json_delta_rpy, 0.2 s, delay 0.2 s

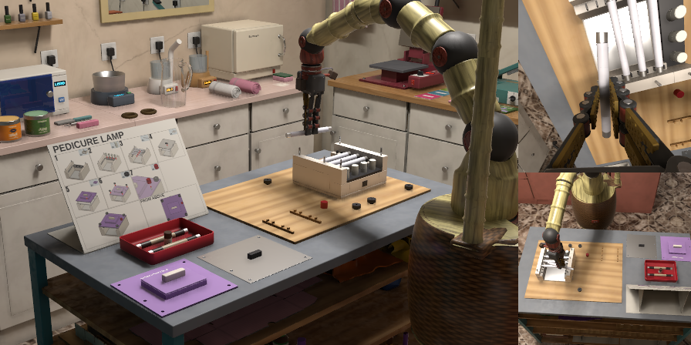R 734 -227 192, 1 1 -100, -94 35 -1, 14. Base. Camera -692 1731 844, 61 -73 -31, -77 -64 0

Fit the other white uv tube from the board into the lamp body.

{"arm": {"position": {"x": -3.6, "y": -10.3, "z": -24.4}, "rotation": {"roll": 0.0, "pitch": 0.2, "yaw": 1.8}, "grip": 0.00}}
